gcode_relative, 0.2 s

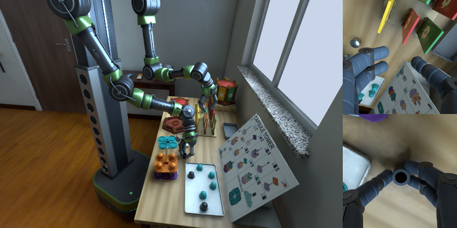R 513 -28 25, -8 -16 -98, -89 45 0, 15, tips 0 -17 146, 12 15 148, -12 16 147. L 520 217 203, 9 -9 -99, 68 73 -1, 30, tips 0 24 146, 12 -23 146, -12 -23 147. Base. Camera 809 -675 722, -44 73 -53, 85 53 3

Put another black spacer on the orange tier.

T1 G91 G1 X0.1 Y-0.4 Z0.8 A0.0 B0.0 C0.0 S0.5
T1 M100 (thumb) 0.0 2.8 -1.9
T1 M100 (index) 0.0 -2.2 -2.0
T1 M100 (middle) 0.0 -1.6 -1.1
T2 G91 G1 X0.0 Y0.0 Z0.0 A0.0 B0.0 C0.0 S30.3
